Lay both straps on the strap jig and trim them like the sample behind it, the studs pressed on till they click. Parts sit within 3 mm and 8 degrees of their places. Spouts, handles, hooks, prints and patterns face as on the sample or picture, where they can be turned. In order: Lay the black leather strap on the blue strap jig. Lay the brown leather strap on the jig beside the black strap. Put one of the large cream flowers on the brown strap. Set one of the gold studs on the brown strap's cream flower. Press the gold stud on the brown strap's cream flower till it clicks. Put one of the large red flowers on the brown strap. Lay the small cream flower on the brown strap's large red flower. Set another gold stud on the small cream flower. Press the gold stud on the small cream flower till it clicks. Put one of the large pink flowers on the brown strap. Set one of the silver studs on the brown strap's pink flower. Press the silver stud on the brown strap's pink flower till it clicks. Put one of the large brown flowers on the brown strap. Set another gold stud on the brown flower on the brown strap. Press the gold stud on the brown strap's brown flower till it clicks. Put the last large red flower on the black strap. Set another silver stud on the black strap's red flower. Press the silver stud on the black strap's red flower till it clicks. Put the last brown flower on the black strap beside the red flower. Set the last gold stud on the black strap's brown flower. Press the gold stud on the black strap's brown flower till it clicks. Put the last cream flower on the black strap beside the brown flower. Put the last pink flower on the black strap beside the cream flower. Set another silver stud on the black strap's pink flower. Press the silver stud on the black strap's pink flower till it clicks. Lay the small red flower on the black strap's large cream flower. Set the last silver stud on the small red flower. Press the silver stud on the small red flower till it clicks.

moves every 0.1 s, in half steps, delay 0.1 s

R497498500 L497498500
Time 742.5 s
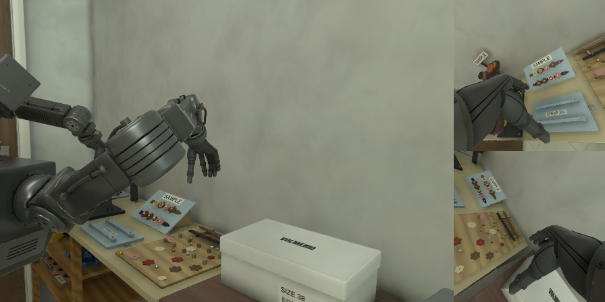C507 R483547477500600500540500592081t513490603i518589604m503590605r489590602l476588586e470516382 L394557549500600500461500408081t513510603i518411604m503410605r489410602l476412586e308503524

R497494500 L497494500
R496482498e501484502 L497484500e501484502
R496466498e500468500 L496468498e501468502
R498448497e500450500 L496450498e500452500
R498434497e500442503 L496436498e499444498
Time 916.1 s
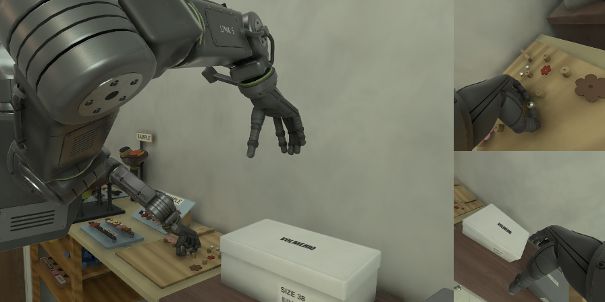C507 R521519404500600500573500568081t513490603i518589604m503590605r489590602l476588586e470489322 L472622520500600501426500433011t514478590i515447591m506463562r491467555l482467549e391543529

Lt500497500i500505500
Lt500497500i500505500
Lt500497500i501505500
Lt500501499i500501499
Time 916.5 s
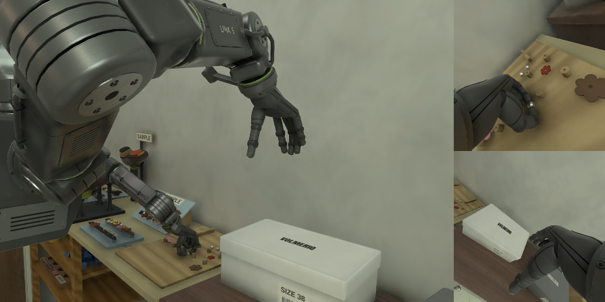C507 R521519404500600500573500568081t513490603i518589604m503590605r489590602l476588586e470489322 L472622520500600501426500433004t514474591i515452592m506463562r491467555l482467550e391543529

Lt500498498i500503498m500500499r500500499l501500499
Lt501495497i501505496m500500497r500500498l501500498
hold
L497490500t501495498i501505497m500500497r500500497l501500498
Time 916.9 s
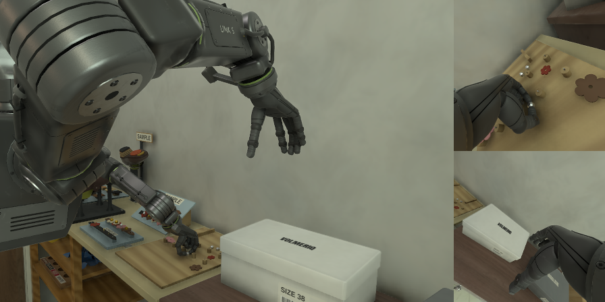C507 R521519404500600500573500568081t513490603i518589604m503590605r489590602l476588586e470489322 L472622520500600501426500433003t514474590i515453591m506463561r491467555l482467549e391543529

L497472500t500495499i501506498m500500497l501500498
L489446505t500497500i501504499r500500498e485464513
L475420513t500498500i501503499m500500497r500500498l500500498e467448522
L448418528e438446528
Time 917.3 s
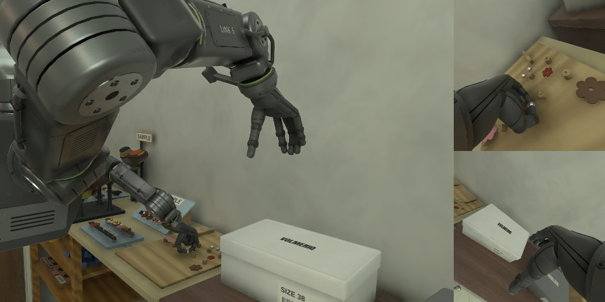C507 R521519404500600500573500568081t513490603i518589604m503590605r489590602l476588586e470489322 L472618520500600500426500433002t515473590i516453592m506463558r491467552l483467547e390541530

L417438543t500497499r500499498l500499499e410454529
L394464558t500496498i500504497l500499499e383464526
L380484566t500495498i500505497m500499499l500499499e374476518
L374494568498500501500m500499498r500499498l500499498e367484508
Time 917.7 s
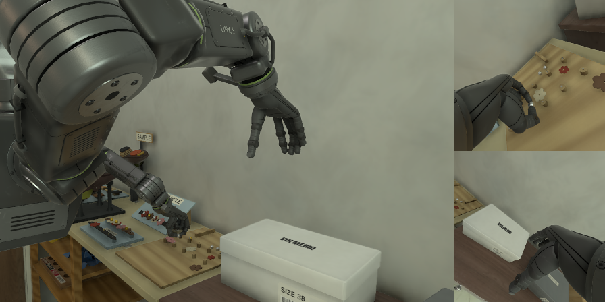C507 R521519404500600500573500568081t513490603i518589604m503590605r489590602l476588586e470489322 L461607526501600501426501433003t515474590i516453592m506463556r492466550l482466545e377534534

L374498568t500494498i501506497e370484498
L372500566m500500498e370486488
L374500565t500495498r500499499e371484480
L375500566i501505497r500499499l500500499e376484472
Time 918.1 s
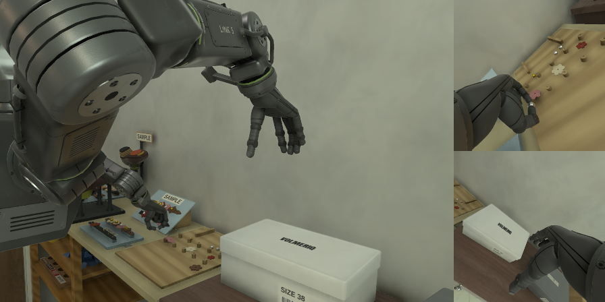C507 R520519404500600500573500568081t513490603i518589604m503590605r489590602l476588586e470489322 L441607537500600500426500433003t515473590i515453592m506462554r492465548l482465544e356531535

L375498566i501506497
L374498568t500494497i501506496r500499499
L374500568i501507496
L374500568
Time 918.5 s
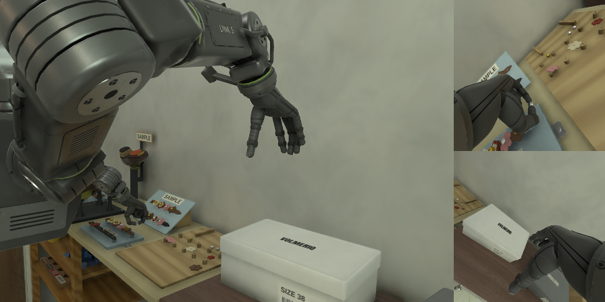C507 R520519404500600500573500568081t513490603i518589604m503590605r489590602l476588586e471489322 L421607548500600500426500433003t515473590i515453592m506463553r492464547l482465543e336529530

L375498566
L375500566
L375500566
L378504567
